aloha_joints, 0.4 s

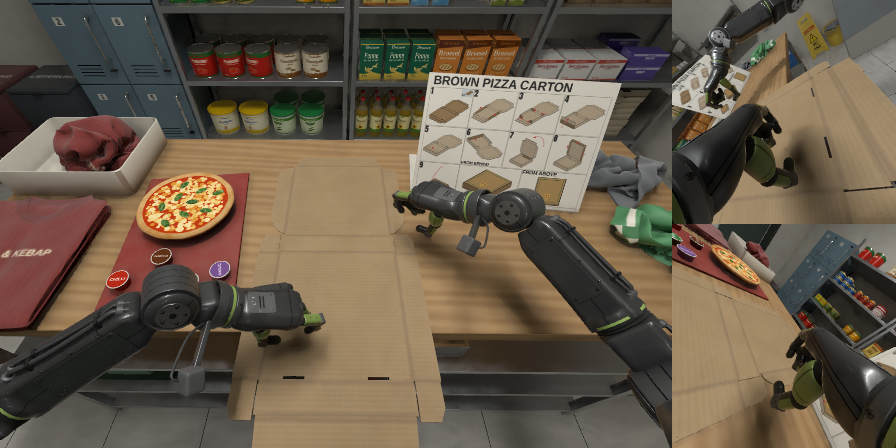R joints 32 41 -33 97 72 -47 -27, 549 -158 75, 27 25 -93, 60 71 37, 25, tips 16 19 110, 17 73 107, 6 44 74, -10 40 66, -21 39 59. L joints 19 48 -43 131 65 -59 -21, 306 71 47, 4 -18 -98, -22 96 -18, 26, tips 16 -18 109, 16 -74 107, 6 -44 74, -10 -40 66, -22 -39 59. Torso joints 430. Base. Head 0 49. Camera 100 0 577, 66 0 -75, 0 -100 0
[0.333, 0.842, -0.745, 2.289, 1.135, -1.022, -0.363, 0.27, 0.016, -0.018, 0.109, 0.016, -0.074, 0.107, 0.006, -0.044, 0.074, -0.010, -0.040, 0.066, -0.022, -0.039, 0.059, 0.554, 0.716, -0.569, 1.685, 1.249, -0.818, -0.470, 0.26, 0.016, 0.019, 0.110, 0.017, 0.073, 0.107, 0.006, 0.044, 0.074, -0.010, 0.040, 0.066, -0.021, 0.039, 0.059, 0.430, 0.000, 0.000, 0.000, -0.002, 0.850]

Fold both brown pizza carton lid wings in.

[0.342, 0.781, -0.831, 2.296, 1.155, -1.040, -0.472, 0.25, 0.016, -0.017, 0.107, 0.017, -0.075, 0.107, 0.006, -0.044, 0.074, -0.010, -0.040, 0.066, -0.021, -0.039, 0.060, 0.664, 0.585, -0.551, 1.396, 1.364, -0.745, -0.704, 0.28, 0.016, 0.018, 0.106, 0.016, 0.075, 0.107, 0.006, 0.043, 0.074, -0.010, 0.040, 0.066, -0.022, 0.039, 0.060, 0.430, 0.000, 0.000, 0.000, 0.001, 0.848]
